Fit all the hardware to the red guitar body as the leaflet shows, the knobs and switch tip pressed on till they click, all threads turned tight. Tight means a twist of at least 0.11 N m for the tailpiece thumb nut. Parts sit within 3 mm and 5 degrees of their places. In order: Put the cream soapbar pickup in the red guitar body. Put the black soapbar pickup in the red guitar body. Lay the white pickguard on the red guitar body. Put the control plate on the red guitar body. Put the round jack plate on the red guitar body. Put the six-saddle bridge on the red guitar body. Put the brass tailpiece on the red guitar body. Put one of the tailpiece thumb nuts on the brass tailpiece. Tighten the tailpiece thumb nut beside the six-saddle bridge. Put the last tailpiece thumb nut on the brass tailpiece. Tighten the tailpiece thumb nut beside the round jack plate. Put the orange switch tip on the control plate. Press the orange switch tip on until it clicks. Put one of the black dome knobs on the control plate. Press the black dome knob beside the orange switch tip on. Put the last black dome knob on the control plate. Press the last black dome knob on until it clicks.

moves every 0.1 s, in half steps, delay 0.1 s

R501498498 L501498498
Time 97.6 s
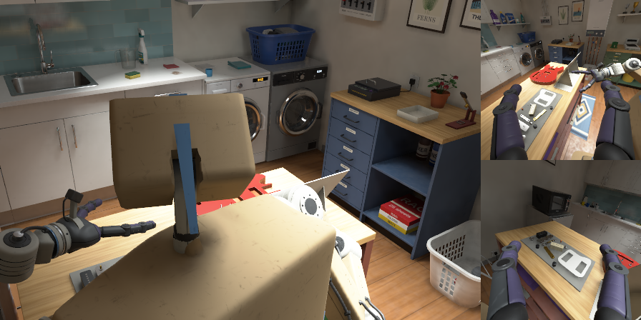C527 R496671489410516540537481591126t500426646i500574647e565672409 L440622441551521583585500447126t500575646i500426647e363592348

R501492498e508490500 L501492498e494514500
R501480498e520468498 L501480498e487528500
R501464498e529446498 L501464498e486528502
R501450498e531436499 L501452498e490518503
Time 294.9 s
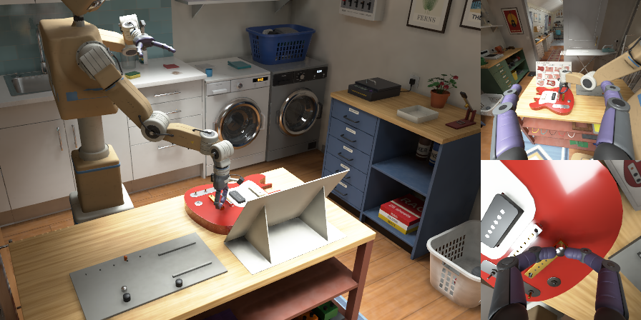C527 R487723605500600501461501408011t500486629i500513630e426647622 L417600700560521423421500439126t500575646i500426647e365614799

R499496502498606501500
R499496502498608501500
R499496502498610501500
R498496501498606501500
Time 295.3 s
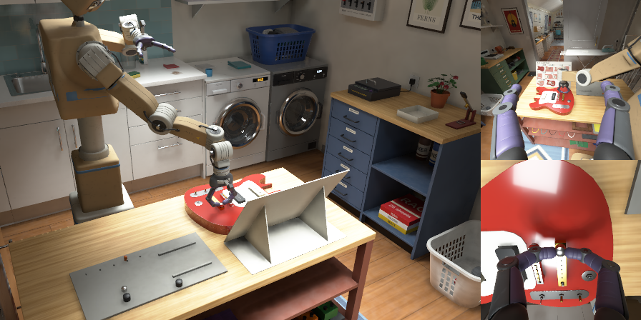C527 R487723606500600500403500476011t500485629i500513630e434640626 L417600701560521423421500439126t500575646i500426647e366614799

R498494501498608501500e523472501
R498494501498608501500
R498496501500608500500
R498496501500608500500
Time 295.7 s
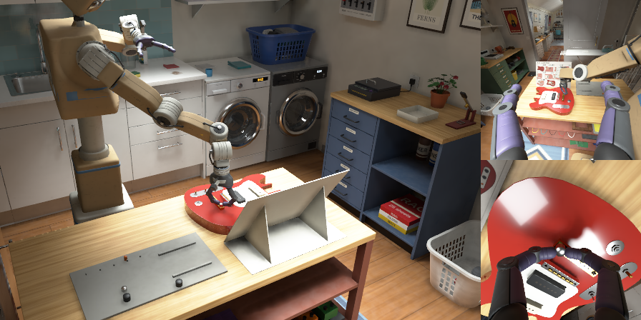C527 R487723606500600500411500546011t500485629i500513630e437636626 L417600701560521423421500439126t500575646i500426647e366614799

R498494501498602501500
R498494501498564501500
R496496501500522500500
hold
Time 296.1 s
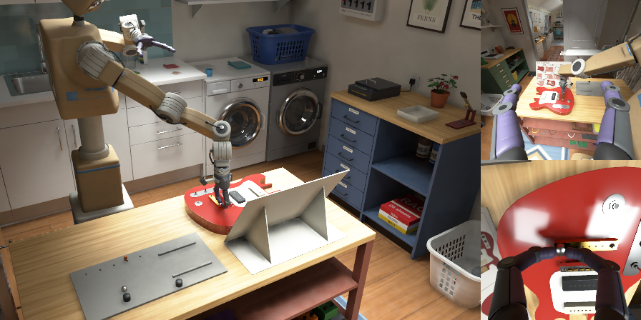C527 R487723606500600500460500592011t500485629i500513630e440632625 L417600701560521423421500439126t500575646i500426647e366614799

hold
Rt500503498i500493496
Rt500501500i500499500
Rt500498500i500502500
Rt500496500i500504500
Rt500494501i500507500
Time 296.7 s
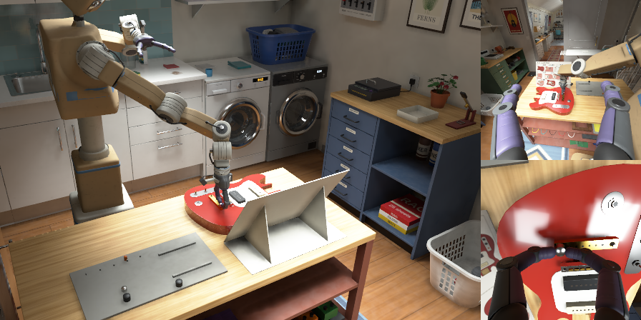C527 R487723606500600500461500592013t500484629i500514631e440632625 L417600701560521423421500439126t500575646i500426647e366614799

Rt500494501i500507500
R496494499t500498501i500504500
hold
R496494499499476498500t500501500
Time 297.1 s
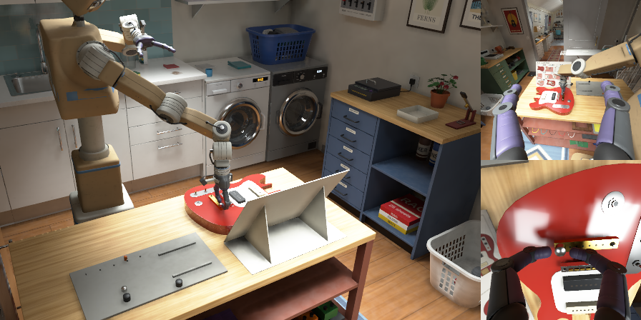C527 R487723606500600500460500592026t500478630i500521631e440632625 L417600701560521423421500439126t500575646i500426647e366614799

R496496499499432498500
R494496502500402500500
R494496502500390500500
R496496501500392500500
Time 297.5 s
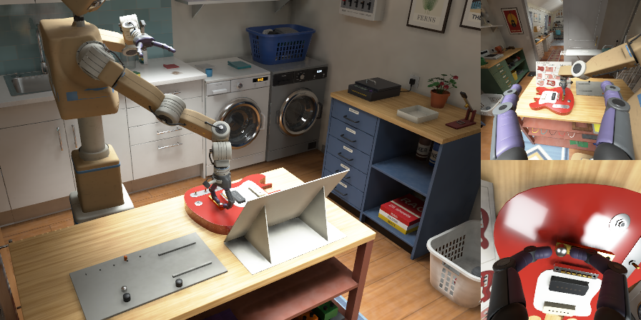C527 R488723606500600500426500567025t500479630i500521631e438634626 L417600701560521423421500439126t500575646i500426647e366614799

R496496501500390500500
R496496501500388500500
R496496501500392500500e476528497
R496496501499390498500
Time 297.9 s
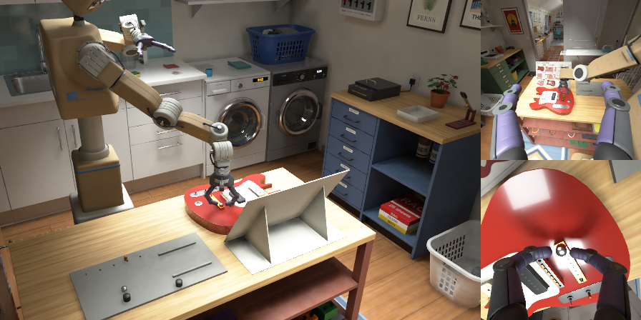C527 R488723606500600500400500491025t500479630i500521631e435638626 L417600701560521423421500439126t500575646i500426647e366614799

R494496500499390498500
R496496499500390500500
R498496499500392500500
R498496501502392499500
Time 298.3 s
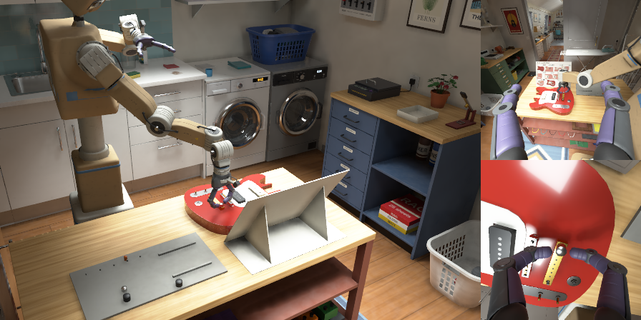C527 R487723606500600499448499415025t500479630i500521631e428646623 L417600701560521423421500439126t500575646i500426647e366614799

R496496501502394499500
R496496499502392499500
R496496499502394499500
R498496501500392500500
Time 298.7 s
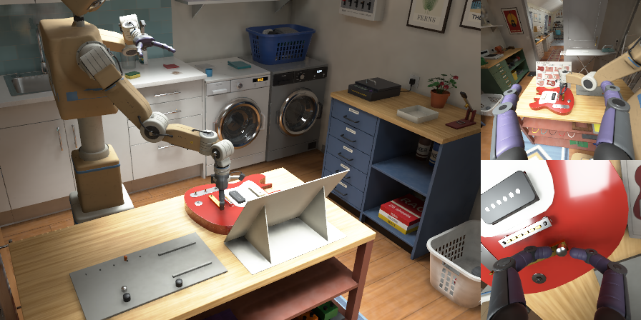C527 R487723606500600500526500403025t500479630i500521631e423650619 L417600701560521423421500439126t500575646i500426647e366614799

R498498501500390500500
R496498501502392499500
R496496501502392499500
R498496499502392499500
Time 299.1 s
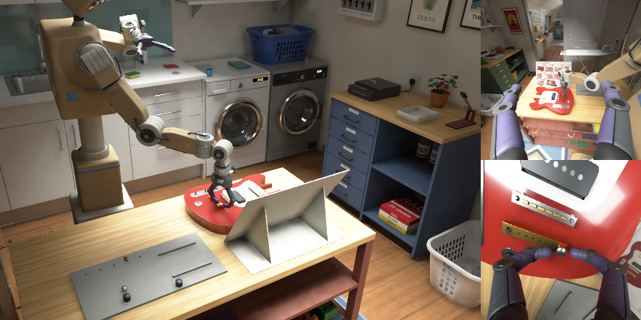C527 R487723606500600499584500445025t500479630i500521631e421651616 L417600701560521423421500439126t500575646i500426647e366614799

R498496499502392499500
R498496501502390499500
R498496501500394500500
R496496501501394502500
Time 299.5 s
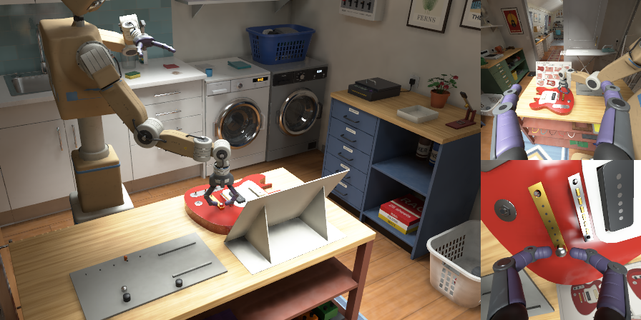C527 R487723605500600499597500524025t500479630i500521631e421651612 L417600700560521423421500439126t500575646i500426647e366614799

R496494501501390502500
R497494503502392499500
R496496501502392499500
R496496501501390502500
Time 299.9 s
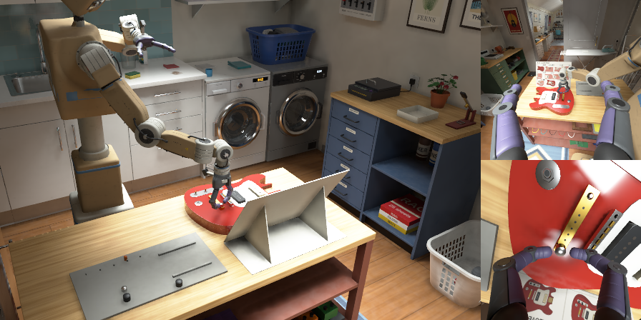C527 R487723606500600499550501587025t500479630i500521631e423648608 L417600700560521423421500439126t500575646i500426647e366614799

R496496501501392502500
R498494501501394502500
R496496499501392502500
R496494501502390499500
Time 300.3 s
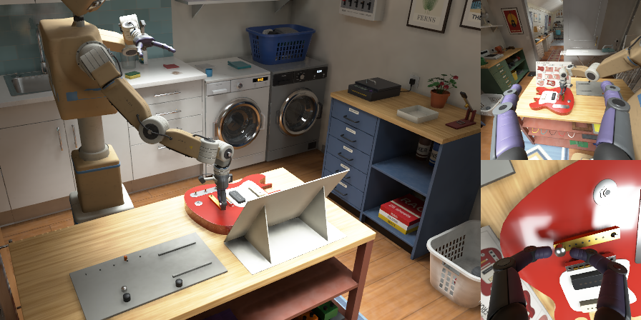C527 R487723606500600499470501595025t500479630i500521631e428643603 L417600700560521423421500439126t500575646i500426647e366614799

R496494501502390499500
R496494499500414500500
R496494499500458500500
hold
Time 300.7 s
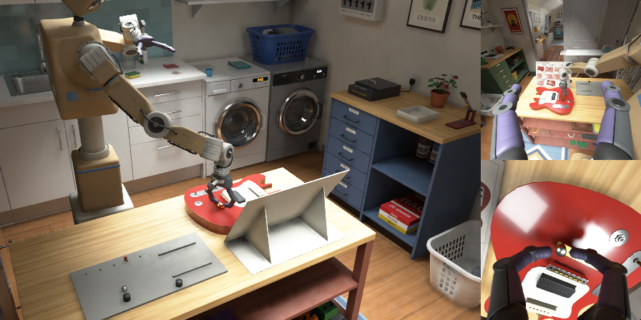C527 R487723605500600499413501549025t500479630i500521631e432638600 L417600700560521423421500439126t500575646i500426647e365614799

R496496501
hold
hold
hold
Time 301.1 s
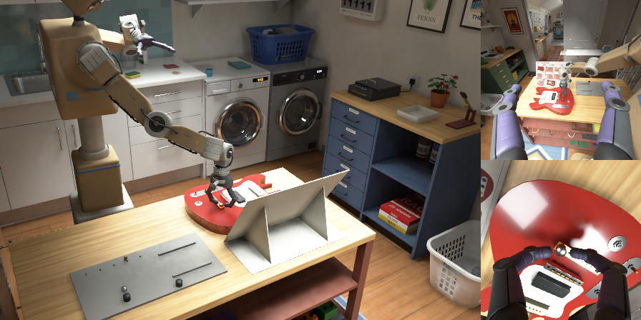C527 R487723606500600500411500545025t500479630i500521631e432637600 L417600700560521423421500439126t500575646i500426647e365614799

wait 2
Rt500505500i500495500
hold
Ri500495500
Rt500503500i500495500
Ri500495500
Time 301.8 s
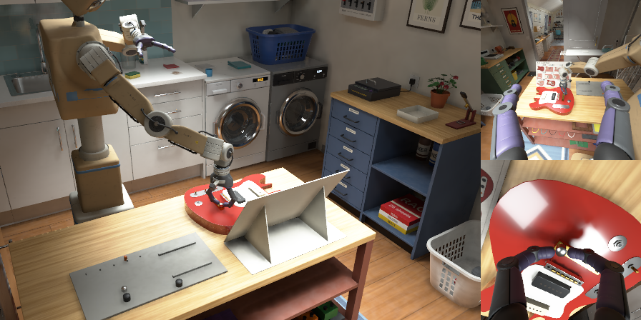C527 R487723606500600500411500545016t500484630i500516631e432637600 L417600700560521423421500439126t500575646i500426647e366614799

Rt500503500i500500499
Rt500501498i500495497
Rt500504496i500490494
Rt500507495i500485492
Ri500487493
Rt500507496i500486493
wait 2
Rt500507497
R498496501500524500500
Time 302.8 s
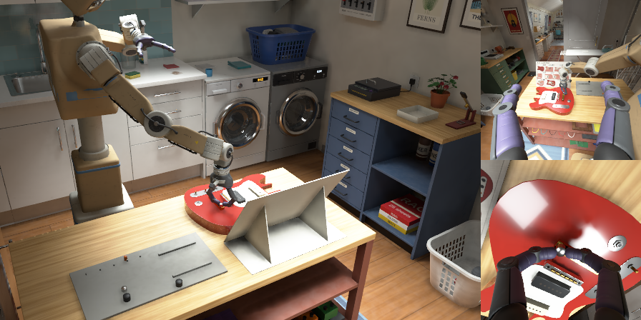C527 R487723606500600500411500545011t500486629i500513630e432637600 L417600701560521423421500439126t500575646i500426647e366614799

R498496501500568500500
R496496501500600500500
R496496501500612500500e481524514
R496496501500612500500
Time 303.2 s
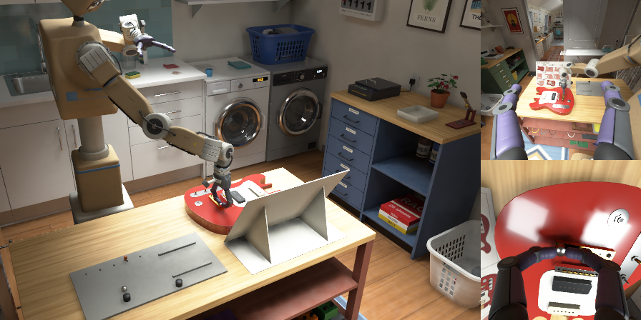C527 R487723606500600500455500589011t500486629i500513630e430641602 L417600700560521423421500439126t500575646i500426647e366614799

R496496501500614500500
R496496501499614498500
R496496501499610498500
R496498501500610500500
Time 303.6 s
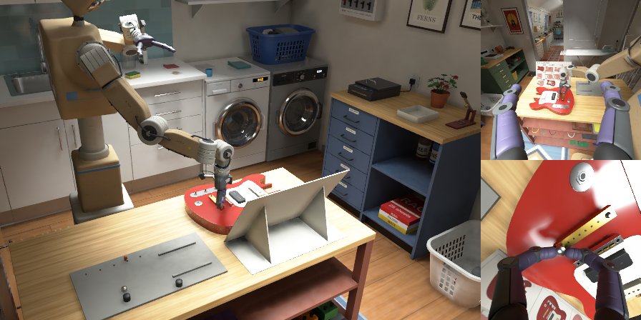C527 R487723606500600500528500596011t500486629i500513630e426645605 L417600700560521423421500439126t500575646i500426647e366614799

R496498501500608500500
R496498501499610498500
R496498501499612498500
R497498503500610500500
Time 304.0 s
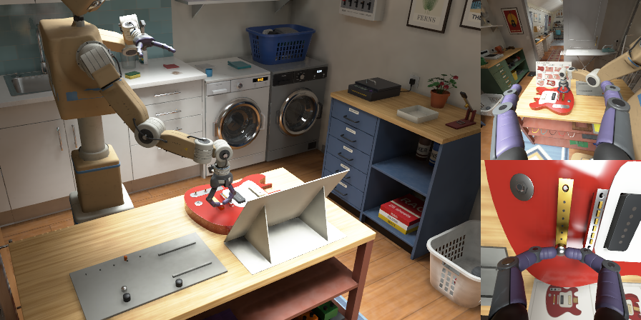C527 R487723605500600500590500544011t500486629i500513630e422649609 L417600701560521423421500439126t500575646i500426647e366614799

R497498503500610500500
R497496503498610499500
R497496503498610499500
R497498503498612499500
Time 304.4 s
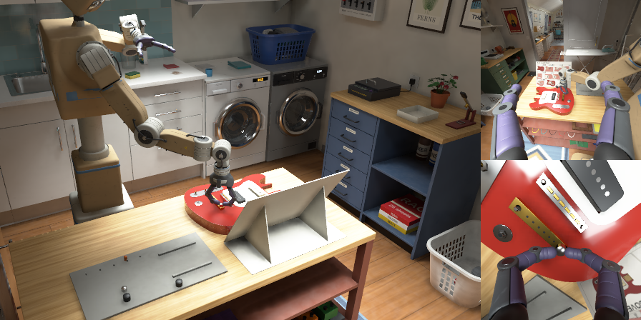C527 R487723605500600500593500464011t500486629i500513630e421651614 L417600700560521423421500439126t500575646i500426647e366614799

R497498503500612500500
R497496503500612500500
R497496503498610499500
R499498502498612499500
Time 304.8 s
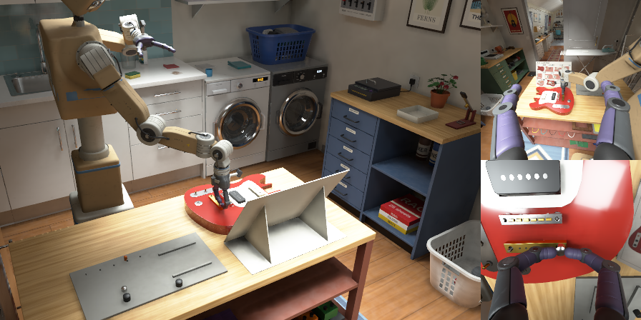C527 R487723605500600501536501407011t500486629i500513630e422650618 L417600700560521423421500439126t500575646i500426647e366614799

R499498502498612501500
R499496502498584501500
R499496502498540501500
hold
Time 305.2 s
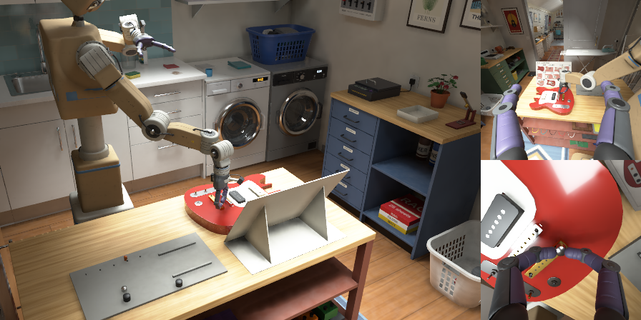C527 R487723606500600500467500406011t500486629i500513630e426648622 L417600701560521423421500439126t500575646i500426647e366614799

hold
hold
R498498501498544499500t500511494i500479486
R498498501499590498500t500515491i500473480
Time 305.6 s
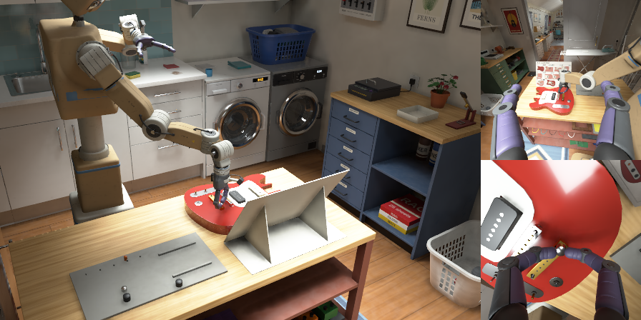C527 R487723606500600500454500411011t500486629i500513630e427647623 L417600700560521423421500439126t500575646i500426647e366614799

R499496502500610500500t500516490i500473479
R498496501500612500500t500517490i500472479
R498496501498612501500
R498496501498604501500i500472478
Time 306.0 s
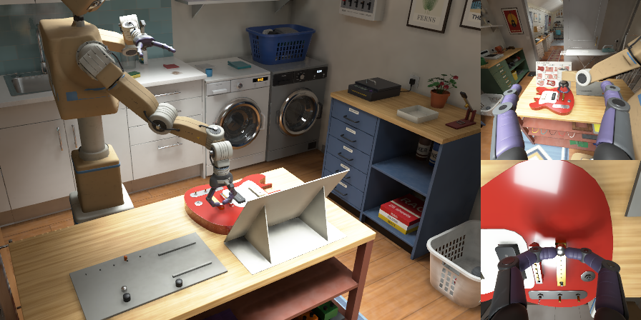C527 R487723606501600500407501464010t500486629i500513630e432642625 L417600701560521423421500438126t500575646i500426647e366614799

R496496501498566501500
R496496501500524500500
hold
hold
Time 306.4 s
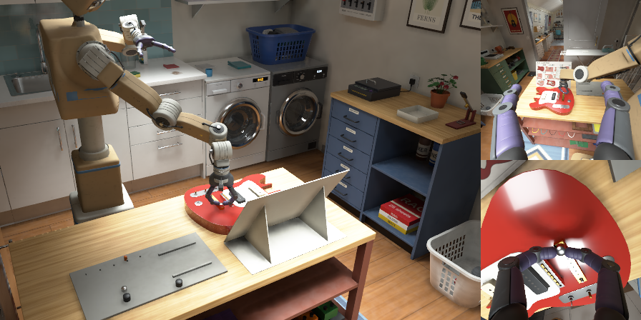C527 R487723606500600500400500503010t500486629i500513631e435638626 L417600700560521423421500439126t500575646i500426647e366614799

hold
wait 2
R496498501500526500500
R496498501500548500500
R496498501500538500500
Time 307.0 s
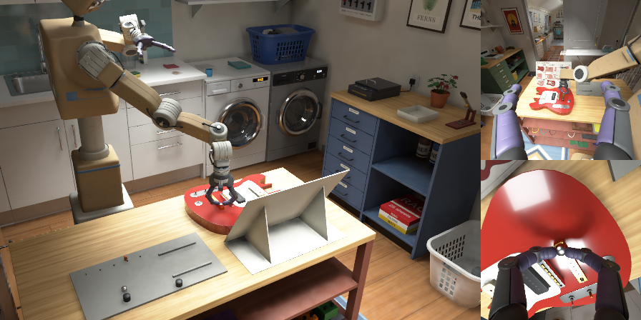C527 R487723606500600500400500509010t500486629i500513631e436638626 L417600701560521423421500439126t500575646i500426647e366614799

hold
hold
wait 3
Rt500509495i500484490
Rt500500499i500499500
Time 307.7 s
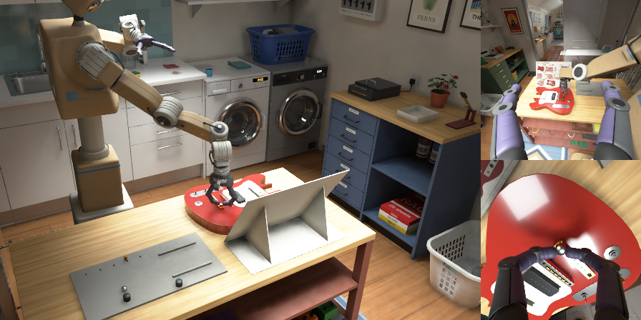C527 R487723606500600500403500525011t500486630i500513631e437637626 L417600701560521423421500439126t500575646i500426647e366614799

Rt500498500i500502500
R498498499t500496500i500504500
Rt500491501i500509500
Rt500491501i500509500
